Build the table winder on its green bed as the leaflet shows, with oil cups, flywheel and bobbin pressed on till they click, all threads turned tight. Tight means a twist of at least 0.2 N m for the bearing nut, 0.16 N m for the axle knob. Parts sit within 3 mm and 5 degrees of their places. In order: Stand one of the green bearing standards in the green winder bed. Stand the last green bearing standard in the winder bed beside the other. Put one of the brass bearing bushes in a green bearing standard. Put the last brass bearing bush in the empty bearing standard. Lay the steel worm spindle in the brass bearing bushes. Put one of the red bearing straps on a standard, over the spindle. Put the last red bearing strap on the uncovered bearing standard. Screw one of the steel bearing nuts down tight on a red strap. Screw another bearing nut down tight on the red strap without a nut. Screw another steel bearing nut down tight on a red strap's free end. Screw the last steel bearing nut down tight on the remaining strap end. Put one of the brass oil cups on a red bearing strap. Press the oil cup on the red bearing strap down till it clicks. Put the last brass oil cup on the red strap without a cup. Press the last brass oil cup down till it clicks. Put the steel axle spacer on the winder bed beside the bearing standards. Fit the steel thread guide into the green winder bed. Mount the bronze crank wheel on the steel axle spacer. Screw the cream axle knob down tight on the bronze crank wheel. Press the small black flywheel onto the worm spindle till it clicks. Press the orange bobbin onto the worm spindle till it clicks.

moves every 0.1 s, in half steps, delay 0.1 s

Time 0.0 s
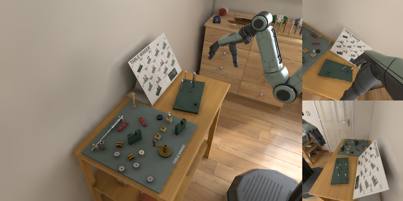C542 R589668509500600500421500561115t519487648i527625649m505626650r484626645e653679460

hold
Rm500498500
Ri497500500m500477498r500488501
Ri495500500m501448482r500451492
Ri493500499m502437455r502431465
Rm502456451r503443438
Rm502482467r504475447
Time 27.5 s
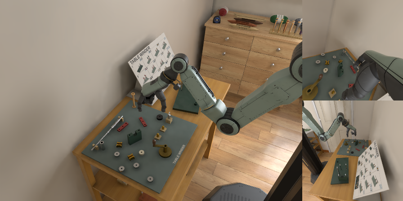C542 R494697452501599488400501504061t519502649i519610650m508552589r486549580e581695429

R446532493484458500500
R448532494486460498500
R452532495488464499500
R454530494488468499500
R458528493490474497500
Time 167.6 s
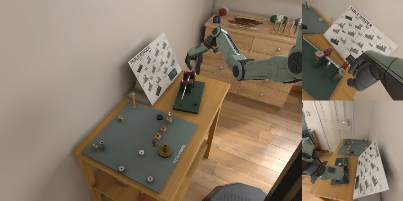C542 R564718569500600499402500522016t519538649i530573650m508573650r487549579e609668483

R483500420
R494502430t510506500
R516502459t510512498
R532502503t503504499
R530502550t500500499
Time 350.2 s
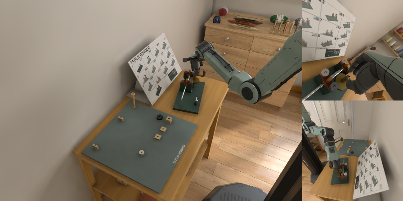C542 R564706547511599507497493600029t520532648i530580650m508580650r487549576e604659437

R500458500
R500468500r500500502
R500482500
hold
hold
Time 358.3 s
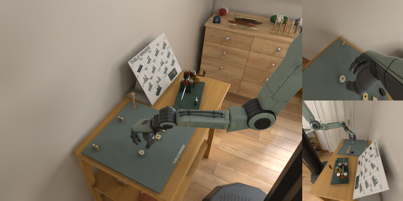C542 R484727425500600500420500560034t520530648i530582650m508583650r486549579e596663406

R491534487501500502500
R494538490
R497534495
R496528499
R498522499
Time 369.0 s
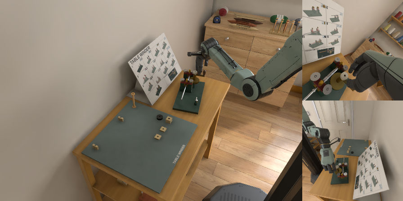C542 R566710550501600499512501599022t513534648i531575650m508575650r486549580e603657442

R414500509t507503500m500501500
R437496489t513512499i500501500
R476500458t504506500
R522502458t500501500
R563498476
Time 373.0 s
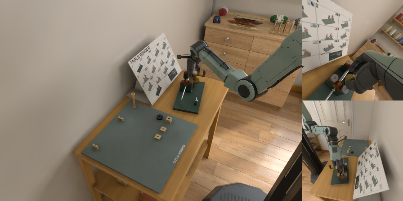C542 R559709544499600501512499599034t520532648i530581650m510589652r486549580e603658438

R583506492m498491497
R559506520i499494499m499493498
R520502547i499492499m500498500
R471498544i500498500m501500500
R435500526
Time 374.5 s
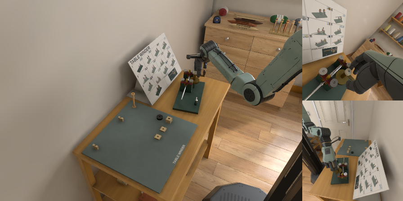C542 R571711546499600500512500599031t520531648i531582650m508580649r486549580e607660437

R473498544m499500500
R432502523m500501500
R416502512i500501500
R416498504t510503501i500501500
R430494476t518508502
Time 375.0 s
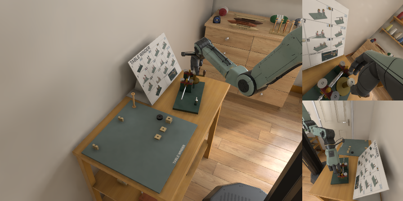C542 R558710552500600499512501599036t513525649i531581650m508580650r486549580e599654446

R472500451t510508500
R533504470t502502500
R574500504
R558498514t499499500
R523502506t499499500m500499500
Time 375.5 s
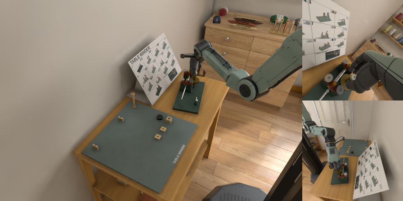C542 R563710547499600500512500599030t520532649i531581650m508581650r486549580e603658440

hold
hold
hold
hold
R504498501
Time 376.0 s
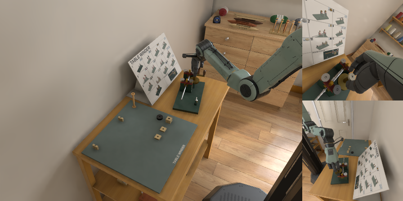C542 R563711547500600500512500599030t520531649i531581650m508581650r486549580e603658440

R503498503
hold
R500500500
hold
hold
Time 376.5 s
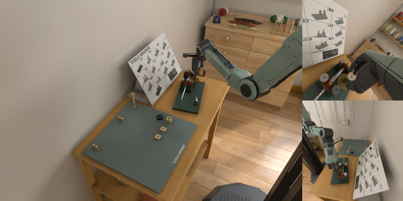C542 R564710548500600500512500599030t520531649i531581650m508581650r486549580e603658441

Rt500504500i500498500m500497500
Rt500505500i500496500m500495500
Rt500505500i500496500m500495500
Rt499500500i500496500m500495500
R500500500i500496500m500495500
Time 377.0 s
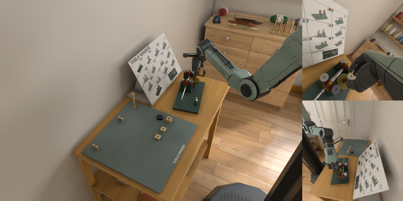C542 R564710548500600500512500599023t520534649i531577650m508576650r486549580e604658440

Ri500496500m500495500
Ri500495500m500495500
Ri500495500m500494500
Rt501507499i500499500m500498499
Rt502521494i499493497m500493495r500500497
Rt504534488i497487494m499487492r500500496
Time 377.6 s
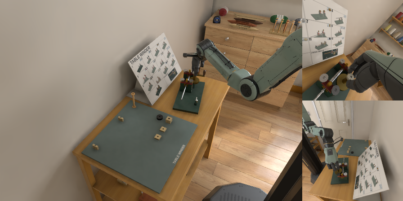C542 R564710548500600500512500599017t519535649i531572650m508570650r486549579e604658440

Rt505540483i497482492m499482490
R499498498t505538484r500500497
R496498491i497481493m498481491r500500497
R493500488502508501500t505538484r500500497
R492500490500522500500t505537484i496480492m497480490r500501497
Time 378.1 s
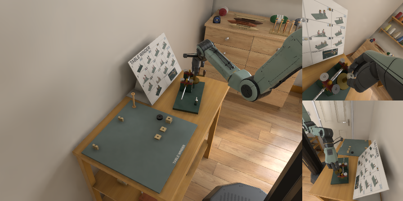C542 R564711547500600501515499599014t518539648i532573650m508571650r487549574e604658439

R494500490498532499500r500501497
R494500492500536500500
R493500494500536500500t508534485i495479491m499478488r500501497
R493498496498536499500
R490498497498536501500
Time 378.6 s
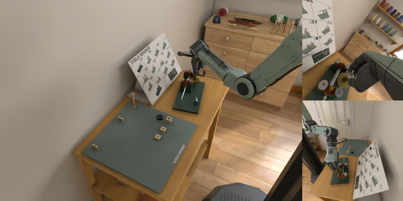C542 R564711547500600501543499590011t515541647i532573650m510569650r486550569e600656442

R487498496499536502500t511533486i495477491m495481490r500501498
R487498496500536500500
R488498497498536499500t516532486
R492498498498536499500i497475490m503485492
R494498500498538499500t518531487i497475490m503492496
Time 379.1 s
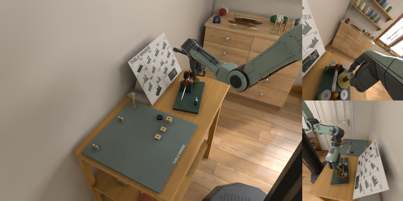C542 R564711546500600501573499568005t512544646i532575651m505561646r486551567e591650450

R491498502500538500500i494473488
R488498505499538502500t517530487i492473488m500491495
R490498506498530501500t518530487i493476490
R490496508499516502500t519529487i494471487m501493496
R487496509500504500500t511533486i493476492m500489495
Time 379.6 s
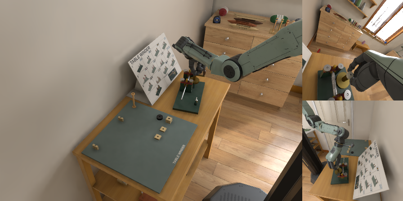C542 R564711546500600500589499545004t512545646i529576651m507560646r486551567e586644457

Ri498473491
R487496509
R487496511t507515494i496485495m499496497
R488498513t501498500i496498499m500502500
R490498514t501495501i498501500m500503501
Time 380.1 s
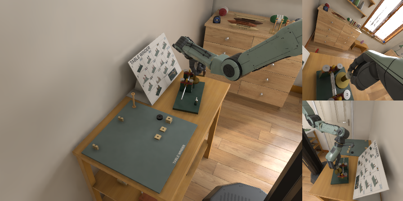C542 R564711546501600500589499545000t510548645i531575651m508558645r486551567e586643458

R493496510i499502500m500503501
R495498511t502498500i499501499m500503501
R497498512i499501499m500503501
R497496512501492502500t501497500i499504499m501507501
R497496512501478502500t505492501i499507499m501520503r500498505
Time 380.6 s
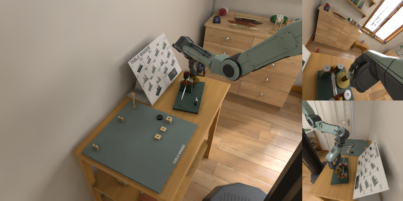C542 R564711546500600500588500547009t511542646i530579651m508560645r486551567e586644457

R499496512502468501500t506489502i500508499m501524503r500499506
R499496512502464501500t506491502i501504500m501530505r500500508
R499502504500464500500t504494502i501500501m500516503r500499507
R500500500500464500500i501497500m500501502
R501498498499464502500i501497500m500494501r500499503
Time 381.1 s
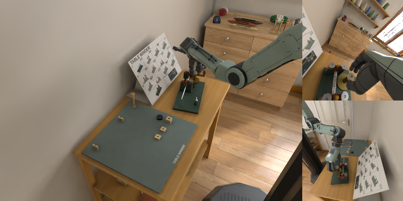C542 R564711548500600500568500573038t519530649i530585650m509589650r487549578e593651449

R501500498499464502500m500494500
R501500498500464500500i500499500
R500500500500464500500
R500502500499464502500
R500500500501466502500
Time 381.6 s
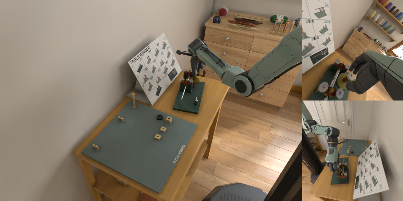C542 R564711547500600499538501592035t519529649i531583650m509583650r487549579e599656443

R502498501501466502500r500500501
R502500501500464500500
R500500500500472500500
R498500499499486502500
hold
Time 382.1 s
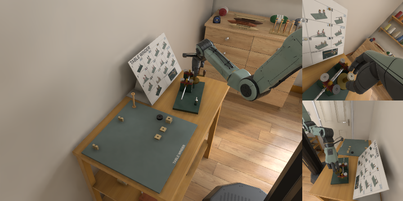C542 R564710547500600499513501599035t519529649i531583650m509583650r487549580e603658441

hold
hold
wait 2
R498502499
hold
hold
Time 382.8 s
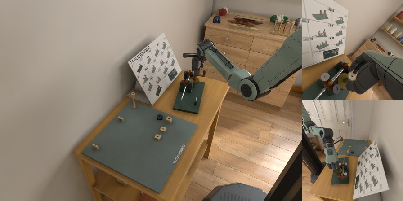C542 R563711547499600499512501599035t519529649i531583650m509583650r487549580e603658440

R500500500
hold
Rt500502500i500498500m500498500
Rt500506500i500495500m500494500
Ri500494500
Rt500506500i500494500m500494500
Rt500505500i500494500m500494500
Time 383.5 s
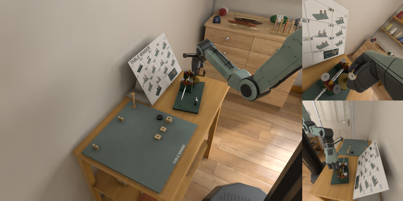C542 R563711547499600499512501599024t519535649i531577650m509578650r487549580e603658440

Rt500505500i500494500m500494500
Rt500500499i500494500m500499500
Rt501514496i499494498m499493497r500500498
Rt503529489i498488494m499487493r500500496
Rt504533487i497486494m499485492
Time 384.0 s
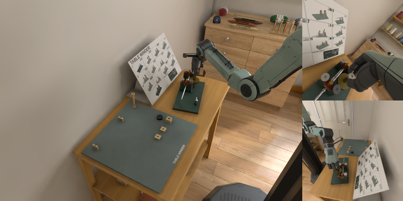C542 R563711547499600499512501599015t519538648i531572650m508573650r487549578e603658440

Rt504528489i498488495m499487494r500500496
R499498496502500499500t503527490r500500497
R498496491502502499500t504529489i497487495m499486494r500500497
R498496493502514499500t504531487i497484494m499484492r500501497
R497498495500524500500t505534485i496481493m499481491r500501497
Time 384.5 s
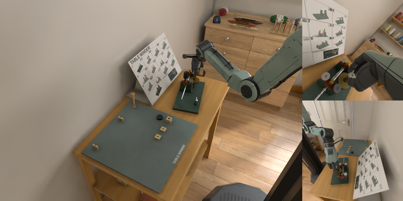C542 R563711547500600501516499599013t519541648i531573650m507574650r487549572e603658439

R499496496500528500500t506535484i496480492m500480490r500501497
R499496498500530500500r500501497
R499496498498532499500r500501497
R499496496498532499500
R499496496500530500500
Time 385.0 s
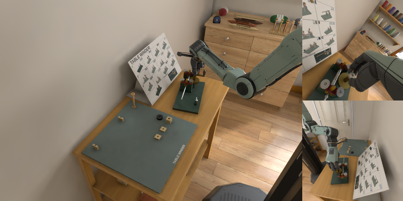C542 R563711547500600500540500592013t514542647i532572649m510576650r486551568e599656442

R499496496500532500500t512534485m497477489r500501500
R501496496498532499500t514534485i496483493m497476489
R501496496498532499500
R501496496498532499500t518535485m498475488
R502496494498532499500
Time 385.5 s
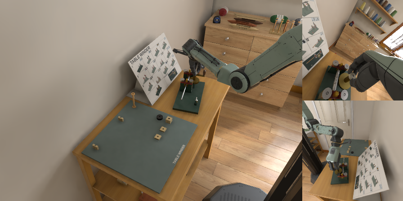C542 R562711547500600501566499575012t510542647i532569649m510577651r486552568e593651449

R502496494498534499500t521535485
R502496494498532499500
R504498493498522499500m497472487
hold
hold
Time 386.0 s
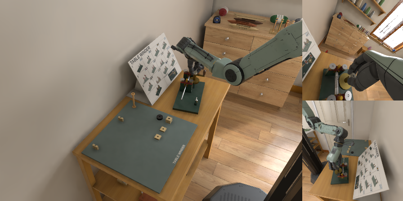C542 R562711548500600500579500561013t520541648i532568649m514578651r486552568e588647454

hold
R504498495t508529488i496488495m492476489
R505496495t503511497i498495499m496491497
R507496496t500499500i501500500m501500500
Ri501501500
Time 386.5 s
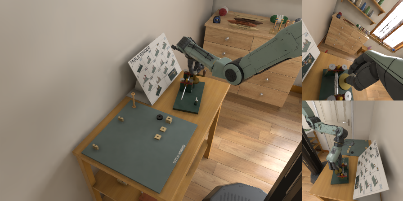C542 R562711548500600500579500561012t525542648i531568649m512578651r486552568e588647454

R510496494t496498500i500502500m502501500
R507496496
R505492497t497499499i500502499m501503499
R502484499t497495499i500506499m499505499r500499503
R502472501t497491499i500512500m497507499r500497507
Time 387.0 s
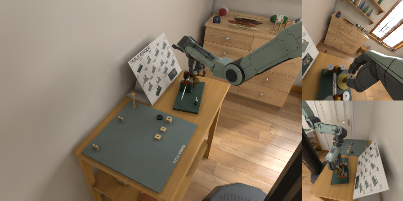C542 R563708547500600500580500560023t520535648i532574648m515582650r487552568e589647454

R502464499t499492500i499510501m496503500r500497508
R500466500t500497501m496500500r500499506
R498472499i499501501m497498500r500500505
R498484501m498498500r500500503
R500496500
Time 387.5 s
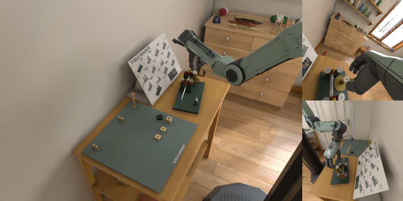C542 R564701547500600500580500560036t519529649i531584650m509584650r487549579e589647454

hold
Rr500500501
hold
R500500500500494500500
R500502500500488500500
R500506500500484500500
R500506500500478500500
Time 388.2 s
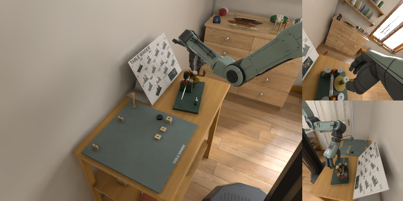C542 R564701547500600500576500565035t519529649i531583650m509583650r487549580e590649452

R501506498500472500500
R500506500502470501500
R501508498502468501500
R500506500500466500500
R500506500500466500500
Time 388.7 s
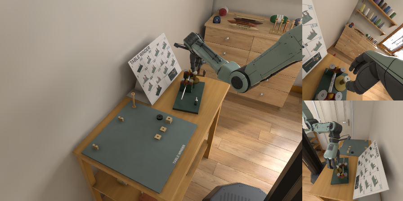C542 R564703547501600500555500584035t519529649i531583650m509583650r487549580e596653446

R500506500499468502500
R500506500499472502500
R501506498502474501500
R500506500502476501500
R500508500500480500500
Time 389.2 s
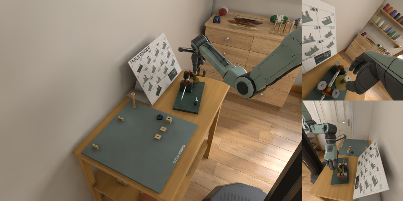C542 R564704547500600500531500595035t519529649i531583650m509583650r487549580e600656442

R500516500499488502500
R500524500499494502500
R500522500
R501518498
R501510498
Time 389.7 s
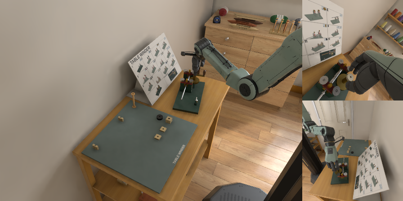C542 R564710547500600500521500598035t519529649i531583650m509583650r487549580e602657441

hold
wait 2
Rt500502500i500498500m499498500
Rt500505500i500494500m499494500
Rt500505500
Rt500505500i499494500m500494500
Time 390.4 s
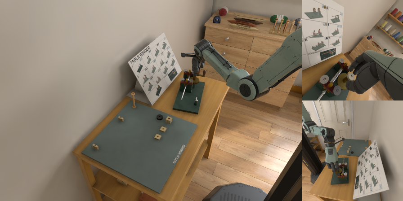C542 R564710547500600500521500598028t520532649i531579650m508579650r487549580e602657441

Rt500505500i499494500m500495500
Rt500504500i500494500m500495500
Rt500502500i500499500m500494500
Ri500497499m500499499
Rt501516495i498491497m500494496r500500498
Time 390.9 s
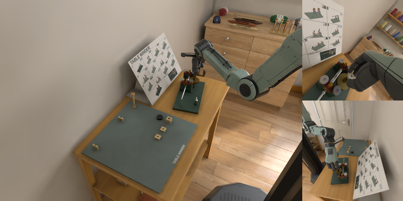C542 R564710547500600500521500598018t520536649i531574650m508573650r487549580e602657441

Rt503528490i498485495m499488494r500500496
Rt503529489i498485494m499487494
R497500497i497485495r500500496
R495500495500504500500t504531488i497483494m500486494r500500497
R497498495500516500500t505534486i496482493m500483492r500500497
R497500495500530500500t506537484i496479492m500481491r500501497
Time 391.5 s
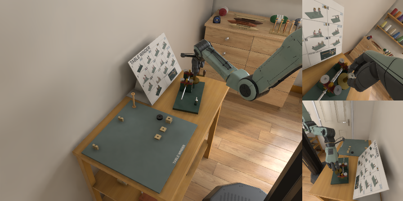C542 R563711547500600500523500597014t518540648i532573650m508573650r487549574e601657441

R497500497501536498500r500501497
R497500495500536500500t508536484m498480490r500501497
R497500495498536499500t510537484m497479490r500501497
R497500497498536499500
R499500496498524499500t514536484m499477489r500501498
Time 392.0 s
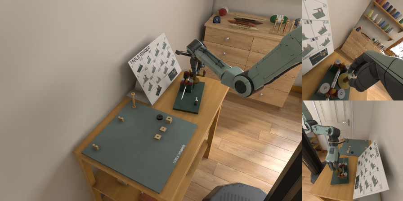C542 R563710547500600501550499586013t513541648i532571650m507575650r487550569e597654445

hold
Rt517536484m501479489r500501499
Ri495479491m502483491
R496498499500502500500
R496498499500512500500t516535484i494477490
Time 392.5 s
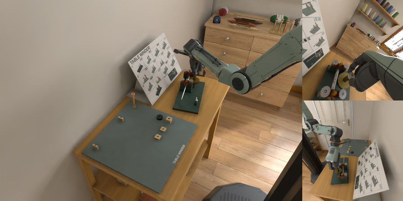C542 R563711547501600500559499581010t514542647i533573650m505570649r486552567e595653446

R496498501500522500500
R496498501500524500500
R494498500498524501500
R496498501498516501500
Rt518535484i495476490
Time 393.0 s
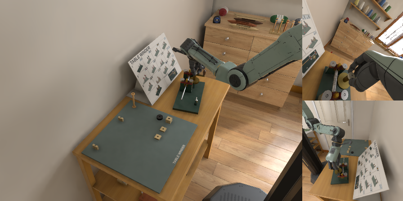C542 R563711547500600500571500570011t514542647i532573650m506571649r486552567e591650450

R496498499
R496498499500502500500
R496498499500504500500t519536484
R496498501500510500500
R496498501500518500500
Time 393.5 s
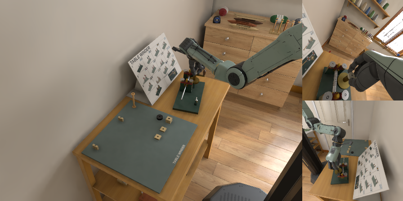C542 R563711547500600500574500567011t516541648i533572650m506571649r486552567e590649451

R496498501500522500500
R496498499500522500500
hold
hold
hold
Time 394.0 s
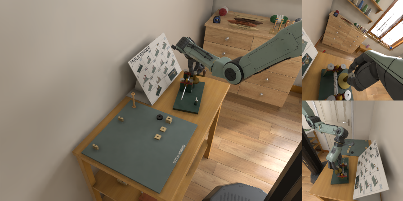C542 R563711547501600500582499557012t521542648i532572650m506573650r486552567e588646454

R498498499500512500500t511535484i494477490m501479490
R498498499500522500500
R498498499499524502500
R499500498498522501500
R499498498498514499500
